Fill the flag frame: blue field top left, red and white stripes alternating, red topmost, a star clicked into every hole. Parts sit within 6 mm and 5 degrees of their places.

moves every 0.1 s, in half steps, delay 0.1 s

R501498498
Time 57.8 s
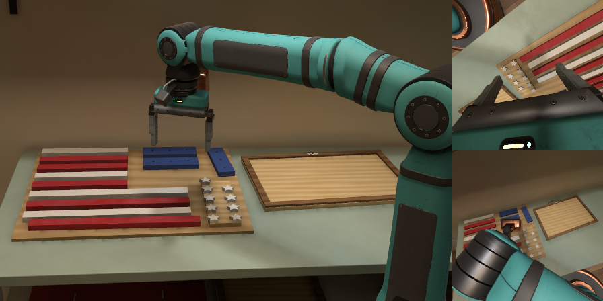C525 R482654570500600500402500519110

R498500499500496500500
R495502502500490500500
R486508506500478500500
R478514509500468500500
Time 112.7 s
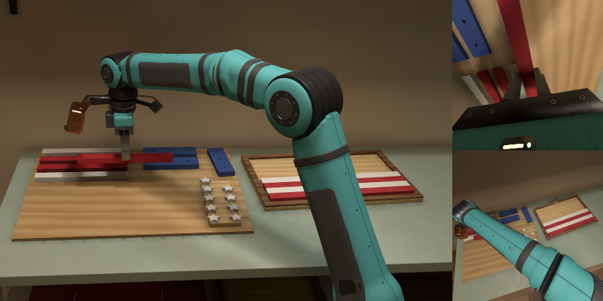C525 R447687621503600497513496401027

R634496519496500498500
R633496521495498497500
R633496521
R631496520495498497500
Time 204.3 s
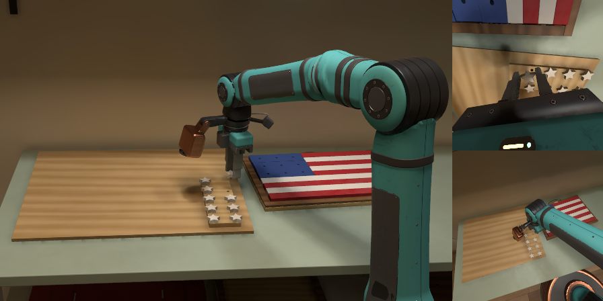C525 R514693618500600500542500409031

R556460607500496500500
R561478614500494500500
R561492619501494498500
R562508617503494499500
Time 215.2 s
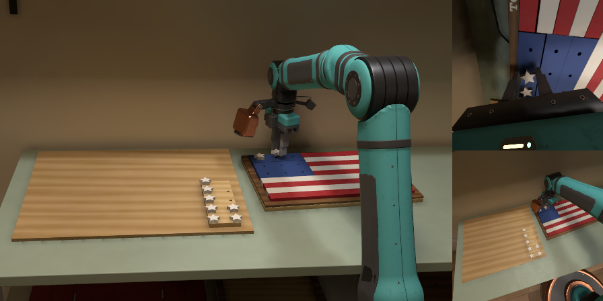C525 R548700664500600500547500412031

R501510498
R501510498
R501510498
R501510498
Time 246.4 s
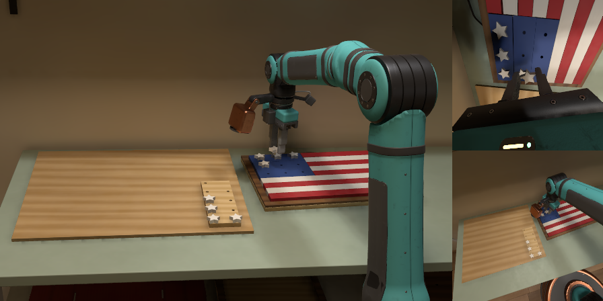C525 R546691648500600499546499411031

R525542517
R509526505
R503510499502498501500
hold
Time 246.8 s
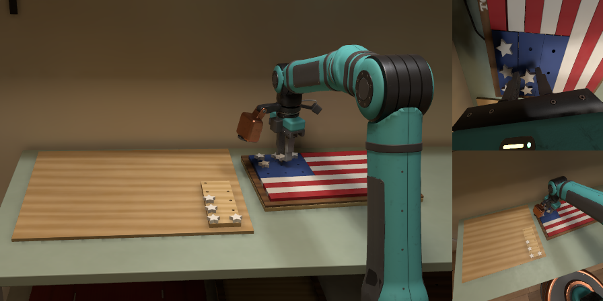C525 R551698652501600500546499411031

R502496496500500500490
R501498498500500500500
hold
hold
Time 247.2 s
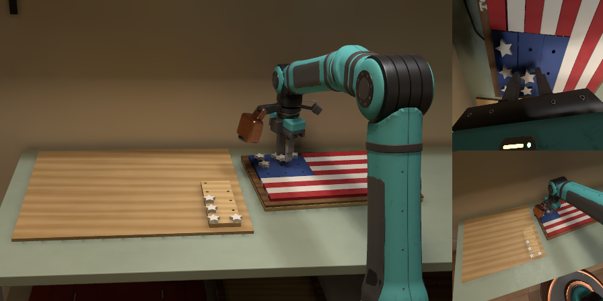C525 R551698652501600500547500412031

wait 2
R501500498
R501506498
R501510498
R501512498
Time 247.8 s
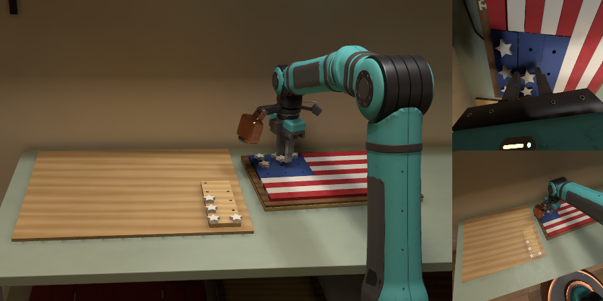C525 R551699652500600500547500412031

R501510498
R501510498
R501510498
R501512498
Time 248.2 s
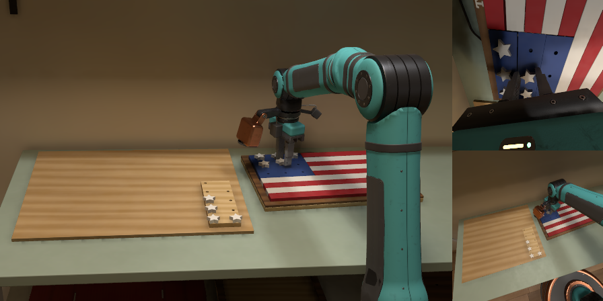C525 R551702652500600500547500412031

R501512498
R501512498
R501498498
hold
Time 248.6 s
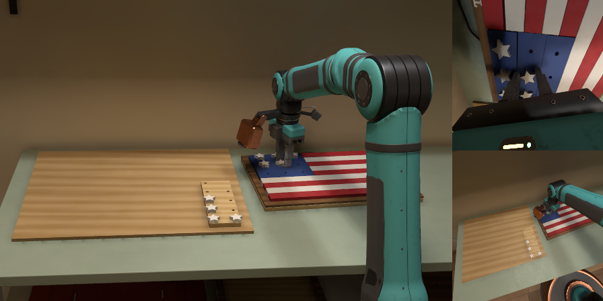C525 R551703652500600500547500412031

hold
hold
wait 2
R501496498500500500510
R501496498500500500507
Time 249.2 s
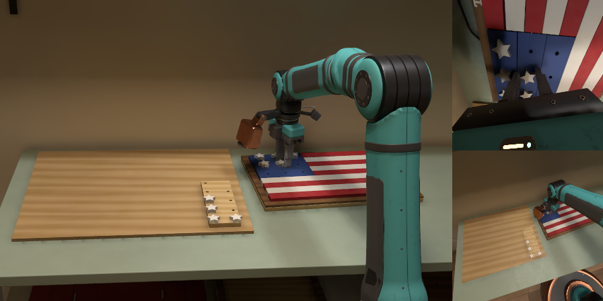C525 R551703652501600500547500412031

hold
hold
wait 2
R501482494
R497464487
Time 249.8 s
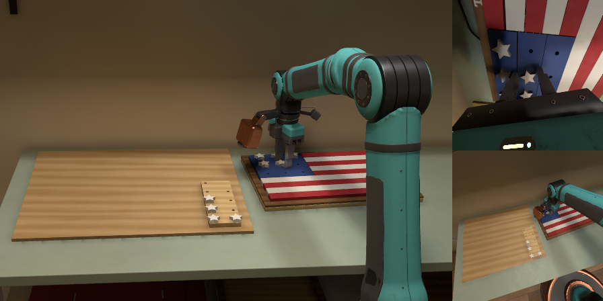C525 R551702652501600500547500412038

R489442470
R478430451
R467430425
R457442404
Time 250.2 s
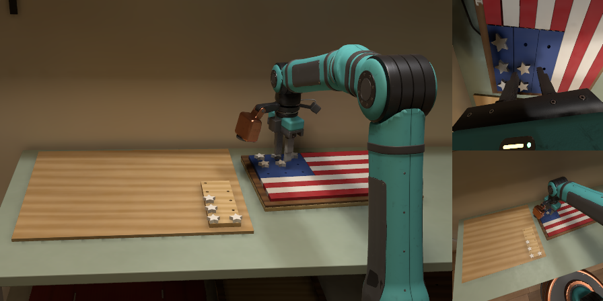C525 R549695648501600500547500412038

R452460388500502500500
R450478382500504500500
R448488382
R448494382499504502500
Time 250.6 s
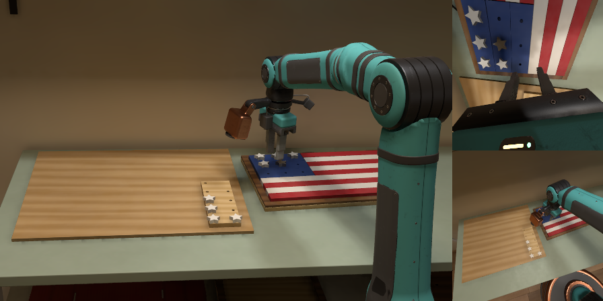C525 R540687630501600501546500411038

R446496381
R447498379499504502500
R446500381
R448504382499504502500
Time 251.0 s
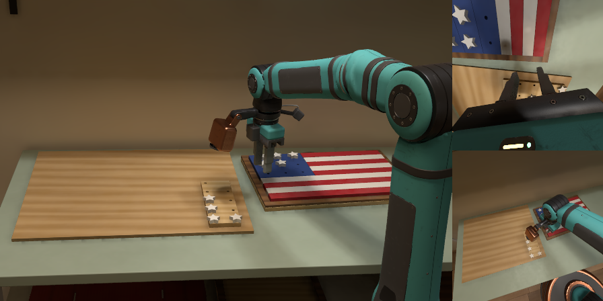C525 R531687609501600501544500410038

R448514382
R451526385499504502500
R456540401
R466548422
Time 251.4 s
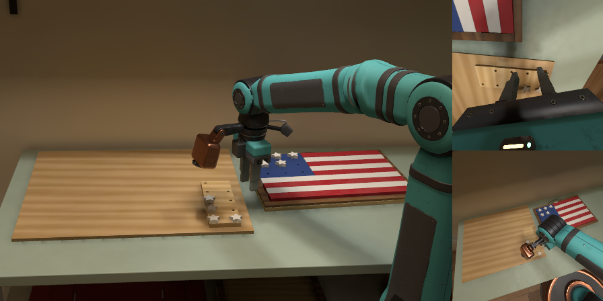C525 R522689589501600501542500409038

R478550451
R489542474
R497526489
hold
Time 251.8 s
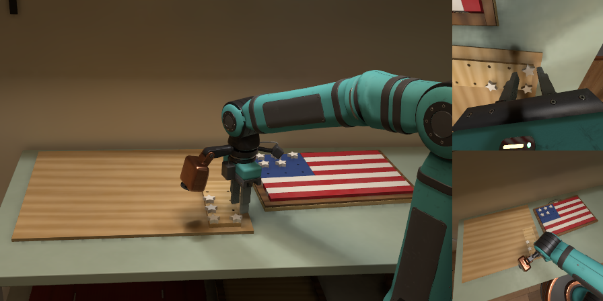C525 R517698578501600501542500409038

hold
hold
R505508498
R508518497
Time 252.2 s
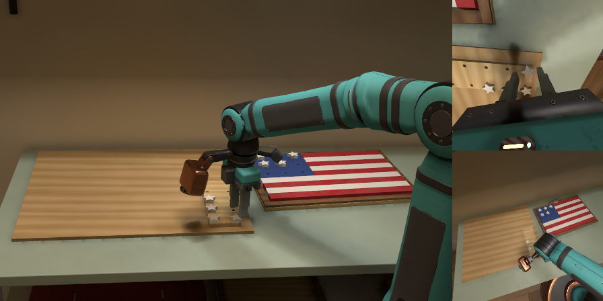C525 R516699578500600500542500409038

R508526497
R505524496
R502516496
R501508498
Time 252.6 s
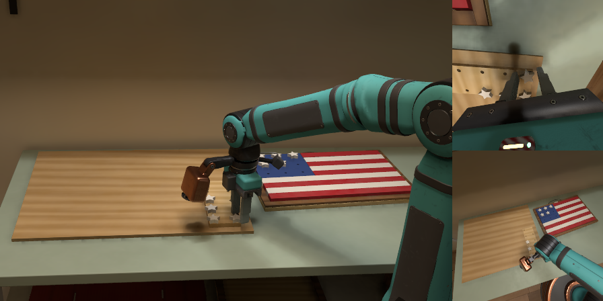C525 R517704578500600500542500409038

hold
hold
R501498498500500500491
hold
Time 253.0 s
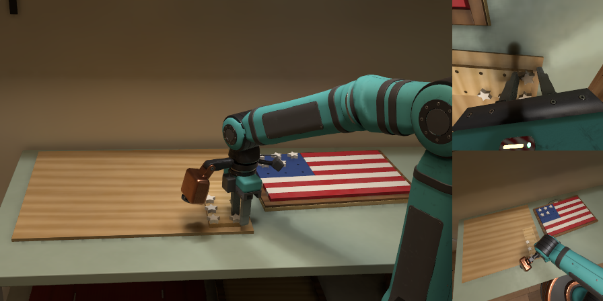C525 R517705578500600500542500409038

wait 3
R502498496500500500496
hold
hold
R502480496
R503464499
